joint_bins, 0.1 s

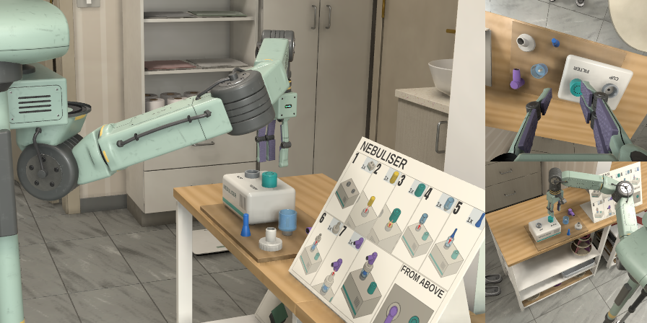R joints 37 110 -82 91 -70 98 -132, 739 101 167, 0 0 -100, -15 99 0, 50. Torso joints 590. Camera -118 -1419 624, 44 86 -26, 89 -45 2

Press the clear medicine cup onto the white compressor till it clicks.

137 125 127 135 125 126 124 106 128
